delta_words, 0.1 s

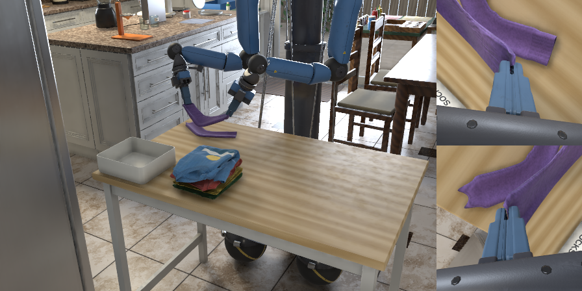R -151 618 1830, 20 87 -45, 35 -50 -80, 3. L 26 618 1684, -49 87 9, 85 50 -17, 3. Base. Camera 1505, -1 41 91, 100 3 0

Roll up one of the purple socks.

R left 1 near 1 tipaway 0 open 3 L down 1 near 1 tipaway 0 close 1 B500500500
